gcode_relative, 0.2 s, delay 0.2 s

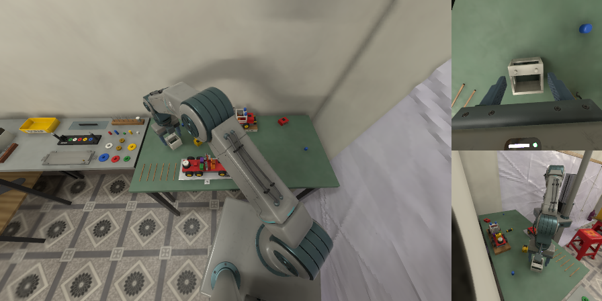R 375 572 50, 0 -1 -100, 87 -49 0, 74. Base. Camera -9 187 675, 52 14 -84, 28 -96 1

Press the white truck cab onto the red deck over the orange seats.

G91 G1 X0.4 Y0.2 Z-8.5
